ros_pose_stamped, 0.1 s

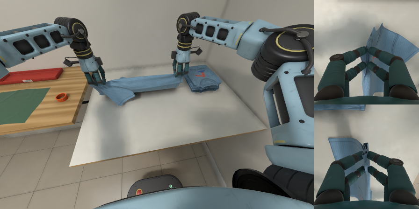R 592 -209 943, -1 0 -100, -100 -2 1, 0, tips 19 -9 129, 19 7 128, -19 9 128, -19 -8 128. L 585 199 944, -1 -1 -100, 100 1 -1, 1, tips 19 10 128, 19 -7 128, -19 -8 128, -19 8 128. Base. Camera 130 -13 1277, 63 -10 -77, -16 -99 0
right_pose: {position: {x: 0.5920, y: -0.2095, z: 0.9433}, orientation: {x: 0.713, y: -0.701, z: -0.002, w: 0.002}}
right_gripper: {position: 0.0000}
right_thumb: {thumb_x: 0.0185, thumb_y: -0.0094, thumb_z: 0.1289}
right_index: {index_x: 0.0186, index_y: 0.0068, index_z: 0.1277}
right_middle: {middle_x: -0.0186, middle_y: 0.0087, middle_z: 0.1283}
right_ring: {ring_x: -0.0186, ring_y: -0.0078, ring_z: 0.1283}
left_pose: {position: {x: 0.5848, y: 0.1987, z: 0.9437}, orientation: {x: -0.702, y: -0.712, z: 0.004, w: 0.000}}
left_gripper: {position: 0.0012}
left_thumb: {thumb_x: 0.0185, thumb_y: 0.0102, thumb_z: 0.1284}
left_index: {index_x: 0.0186, index_y: -0.0073, index_z: 0.1277}
left_middle: {middle_x: -0.0186, middle_y: -0.0076, middle_z: 0.1276}
left_ring: {ring_x: -0.0186, ring_y: 0.0085, ring_z: 0.1279}
base: {forward: 0.0000, left: 0.0000, turn_left: 0.000}

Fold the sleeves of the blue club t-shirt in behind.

right_pose: {position: {x: 0.6108, y: -0.2095, z: 0.9587}, orientation: {x: 0.713, y: -0.701, z: 0.001, w: 0.001}}
right_thumb: {thumb_x: 0.0186, thumb_y: 0.0155, thumb_z: 0.1129}
right_index: {index_x: 0.0186, index_y: -0.0274, index_z: 0.1009}
right_middle: {middle_x: -0.0186, middle_y: -0.0269, middle_z: 0.1014}
right_ring: {ring_x: -0.0186, ring_y: 0.0269, ring_z: 0.1004}
left_pose: {position: {x: 0.6037, y: 0.1987, z: 0.9590}, orientation: {x: -0.702, y: -0.712, z: 0.001, w: -0.001}}
left_gripper: {position: 0.0000}
left_thumb: {thumb_x: 0.0185, thumb_y: -0.0145, thumb_z: 0.1135}
left_index: {index_x: 0.0186, index_y: 0.0267, index_z: 0.1008}
left_middle: {middle_x: -0.0186, middle_y: 0.0261, middle_z: 0.1020}
left_ring: {ring_x: -0.0186, ring_y: -0.0263, ring_z: 0.1018}
